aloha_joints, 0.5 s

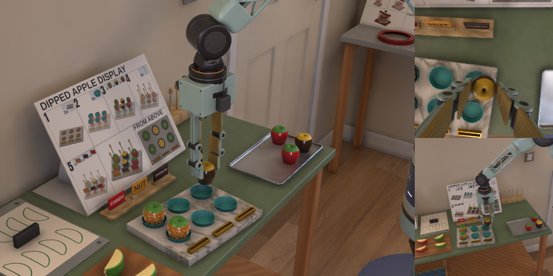R joints -24 37 97 -1 46 62, 755 317 98, -1 -1 -100, -61 -79 2, 49. Torso joints 39. Base. Camera 687 1727 918, 4 -88 -47, -100 -6 3
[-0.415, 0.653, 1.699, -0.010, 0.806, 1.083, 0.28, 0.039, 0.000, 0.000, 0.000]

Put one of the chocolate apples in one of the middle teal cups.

[-0.471, 0.753, 1.487, 0.000, 0.898, 1.131, 0.24, 0.039, 0.000, 0.000, 0.000]
